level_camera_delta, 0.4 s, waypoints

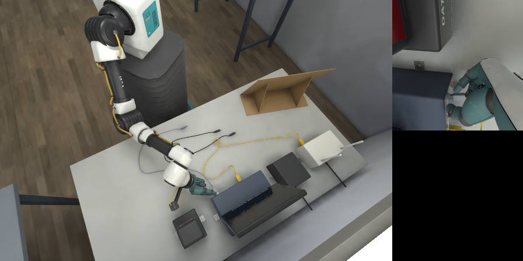R 71 815 52, 92 34 -19, -35 94 -1, 11, tips 15 28 124, 15 66 125, 6 43 74, -10 40 66, -21 39 59. Base. Camera 1682, 1 92 39, 100 -1 0

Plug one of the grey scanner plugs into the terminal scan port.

R491456517475500549499t500500500i500500500m500500500r500500500l501500500 B500500500
